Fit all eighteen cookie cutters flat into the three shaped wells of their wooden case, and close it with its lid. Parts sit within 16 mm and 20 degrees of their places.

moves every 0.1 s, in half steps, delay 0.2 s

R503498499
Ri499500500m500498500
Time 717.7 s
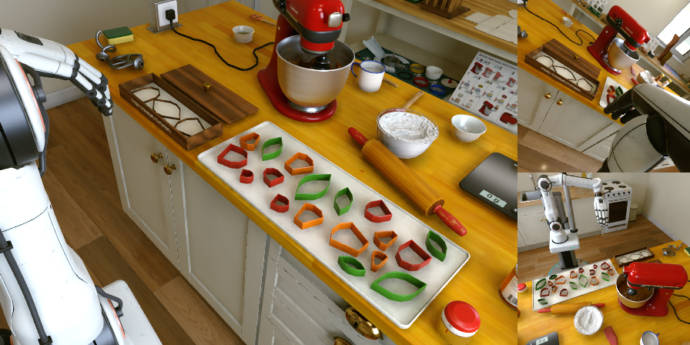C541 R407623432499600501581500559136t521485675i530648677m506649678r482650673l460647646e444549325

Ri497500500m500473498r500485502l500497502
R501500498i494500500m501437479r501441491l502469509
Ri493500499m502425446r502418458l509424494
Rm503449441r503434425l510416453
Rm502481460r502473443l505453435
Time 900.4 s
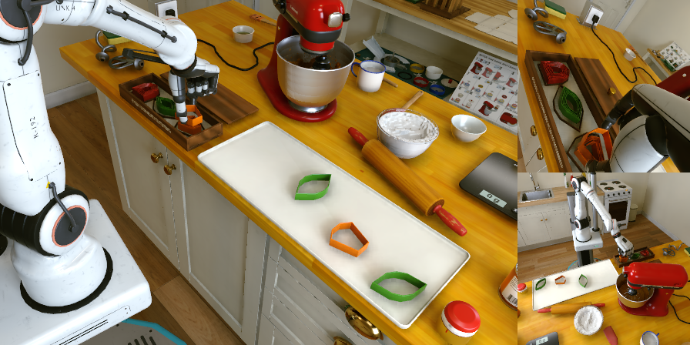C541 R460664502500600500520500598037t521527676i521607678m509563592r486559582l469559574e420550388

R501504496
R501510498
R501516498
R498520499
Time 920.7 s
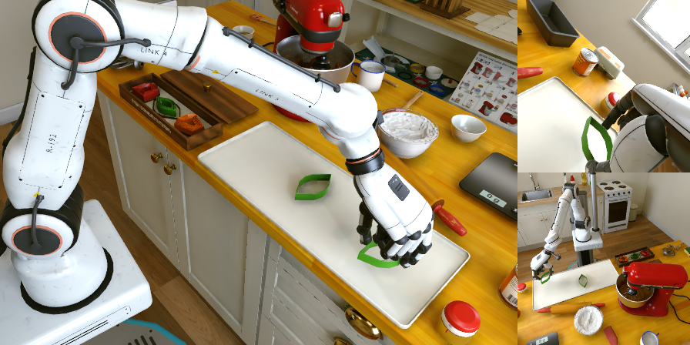C541 R568659388501600499581499441038t522526676i522608678m509562592r486559582l469558575e448556385

R414498593502458501500
R414498593503458503500
R414500593503458503500
R416500592503458503500
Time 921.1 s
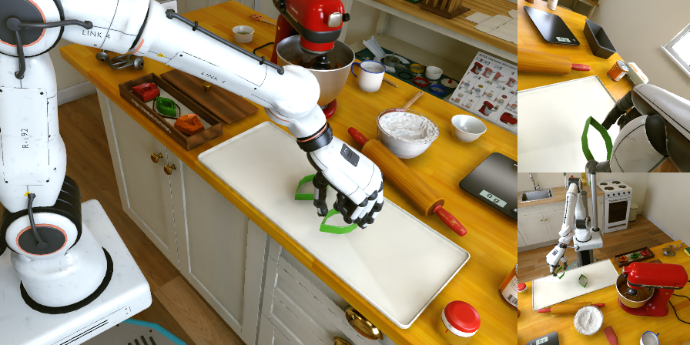C541 R549658408501600498595498470038t522526676i522608678m509563591r486559582l469558574e430551383

R415500595503458503500
R414500593503458503500
R414500593505458504500
R416500593505458504500
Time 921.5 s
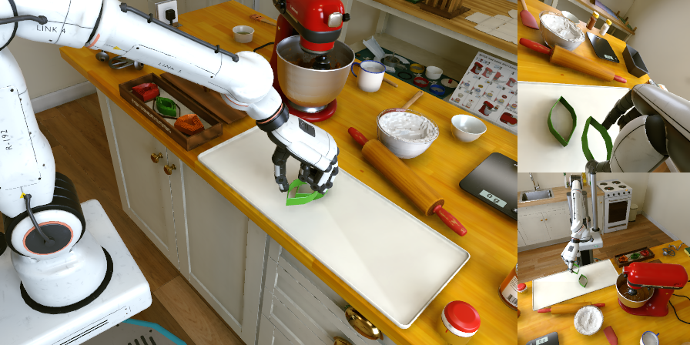C541 R530658428502600498600498501038t522526676i522608678m509563591r486559582l469558574e417549379

R416500593503456503500
R414500593502456505500
R414502593502458505500
R415500595505458504500
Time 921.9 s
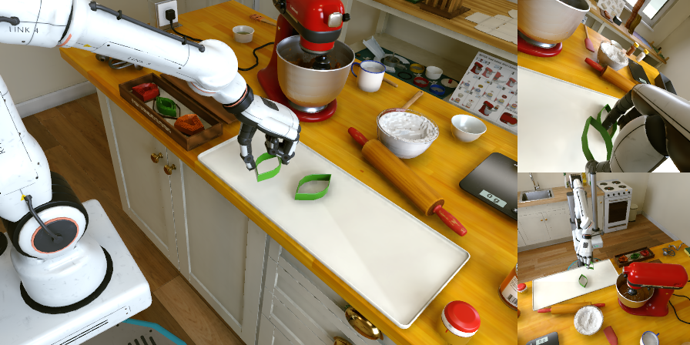C541 R511658447502600498595499533038t522526676i522608678m509563591r486559582l469558574e410550374

R416500593505458504500
R413500595502458505500
R416502593502458505500
R413502595505456504500
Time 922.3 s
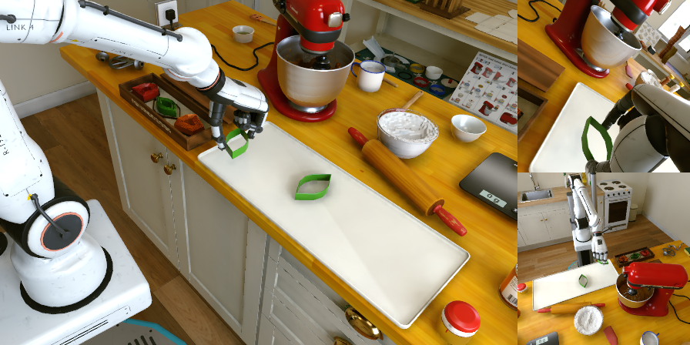C541 R492658467502600498580499560038t522526676i522608678m509563591r486559582l469558574e410550372

R413500595505458504500
R413500595502458505500
R415500595502458505500
R416502593505458504500
